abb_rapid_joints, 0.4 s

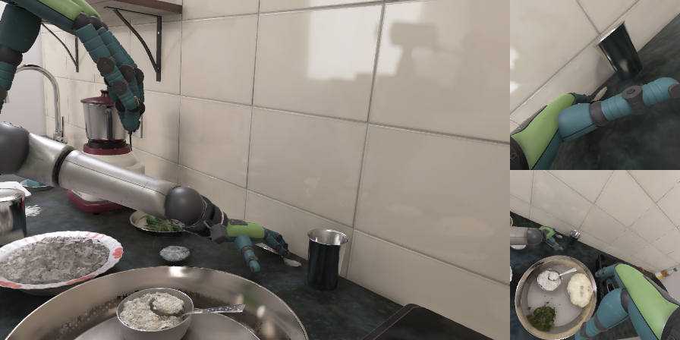R joints 101 51 -68 115 76 -97 59, 506 -199 328, 0 0 -100, 100 0 0, 96, tips 15 -12 123, 21 106 124, 4 106 125, -13 107 122, -28 104 102. L joints 71 -3 -81 21 24 -36 65, 839 79 -17, 31 4 -95, -94 -15 -32, 96, tips 122 -1 32, 23 -120 118, 4 -126 121, -14 -120 117, -33 -114 95. Camera 539 -602 374, 37 90 -23, 93 -36 7
T_ROB_R: MoveAbsJ [101.2,51.3,-68.5,114.6,75.9,-97.2,59.5], vmax, fine, tool0;
T_ROB_R: g_MoveTo 96.0;
T_ROB_R: Set_thumb [14.9,-12.0,123.1];
T_ROB_R: Set_index [21.1,105.6,124.2];
T_ROB_R: Set_middle [3.9,106.3,125.3];
T_ROB_R: Set_ring [-12.6,106.7,121.6];
T_ROB_R: Set_little [-28.2,104.3,102.2];
T_ROB_L: MoveAbsJ [71.0,-2.9,-81.0,21.5,24.3,-36.2,64.6], vmax, fine, tool0;
T_ROB_L: g_MoveTo 96.0;
T_ROB_L: Set_thumb [121.9,-0.6,31.8];
T_ROB_L: Set_index [23.1,-119.7,117.6];
T_ROB_L: Set_middle [4.4,-126.4,120.5];
T_ROB_L: Set_ring [-13.8,-119.7,116.9];
T_ROB_L: Set_little [-33.2,-114.4,94.7];

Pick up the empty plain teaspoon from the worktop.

T_ROB_L: MoveAbsJ [71.1,0.6,-79.5,29.7,27.1,-43.0,62.8], vmax, fine, tool0;
T_ROB_L: Set_thumb [121.8,-0.9,31.9];
T_ROB_L: Set_index [23.1,-125.2,113.4];
T_ROB_L: Set_middle [3.4,-123.8,121.5];
T_ROB_L: Set_ring [-13.5,-118.9,116.5];
T_ROB_L: Set_little [-33.2,-115.6,93.5];
